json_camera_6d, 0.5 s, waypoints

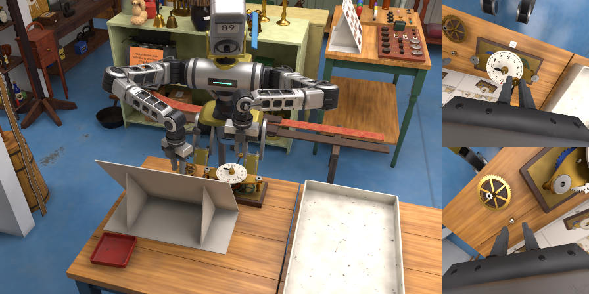R -153 81 1522, 0 81 59, 77 38 -52, 29. L 70 22 1444, 0 81 59, 98 12 -16, 15. Base. Camera 1049, 0 -80 -59
{"right": {"position": [-0.153, 0.081, 1.522], "rotation": [0.642, -0.455, 0.616, 0.766, 0.377, -0.520], "gripper": 0.029}, "left": {"position": [0.070, 0.022, 1.444], "rotation": [0.199, -0.581, 0.789, 0.980, 0.118, -0.160], "gripper": 0.015}, "base": [0.000, 0.000, 0.000]}

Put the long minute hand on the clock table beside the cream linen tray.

{"right": {"position": [-0.053, 0.036, 1.464], "rotation": [0.977, -0.131, 0.170, 0.214, 0.581, -0.785], "gripper": 0.029}, "left": {"position": [0.190, 0.048, 1.475], "rotation": [0.192, -0.585, 0.788, 0.981, 0.113, -0.155], "gripper": 0.000}, "base": [0.000, 0.000, 0.000]}
